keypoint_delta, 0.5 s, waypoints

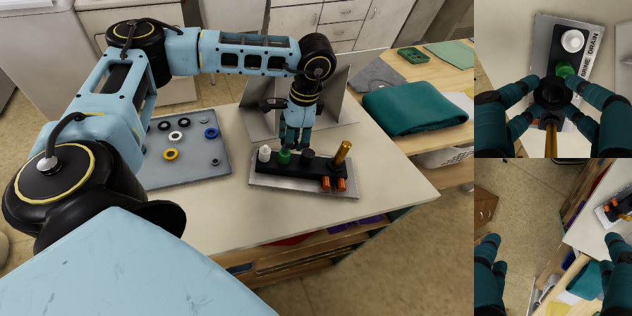R 476 109 132, 0 100 0, -69 0 72, 112, tips 19 -66 131, 19 66 131, -19 66 131, -19 -66 131. L 137 437 396, -1 100 0, -1 0 100, 26, tips 20 20 130, 19 -22 131, -19 -19 131, -19 19 130. Base. Head 46 52. Camera 598, 0 79 61, 100 0 0

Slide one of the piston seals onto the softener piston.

R501500499499500501499500501 L639471496503500486498500515t498487496i501522491m501518492r501483494 B500500500 E500500
